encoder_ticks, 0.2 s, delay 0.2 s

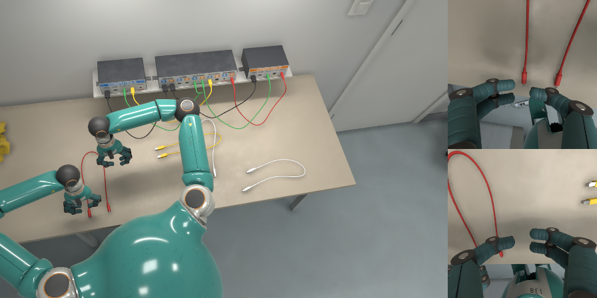R joints 119 58 -76 108 -72 91 3, 441 -93 98, -16 0 -99, -29 -96 5, 21, tips 0 -20 129, 12 19 130, -12 18 131. L joints 117 55 -79 124 -77 89 -13, 362 90 55, -14 9 -99, -29 -96 -5, 21, tips 0 19 129, 12 -18 130, -12 -19 131. Torso joints 358. Base. Camera -174 -20 1347, 31 -33 -89, -58 -81 10
3397,2708,1186,3274,1229,3088,2085,21,0,-20,129,12,19,130,-12,18,131,3378,2678,1149,3457,1169,3058,1898,21,0,19,129,12,-18,130,-12,-19,131,358,0,0,2048

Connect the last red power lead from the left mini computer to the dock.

3397,2708,1186,3274,1229,3088,2085,21,0,-20,129,12,19,130,-12,18,131,3333,2664,1124,3453,1114,3029,1902,20,0,19,130,12,-18,131,-12,-19,131,358,0,0,2048
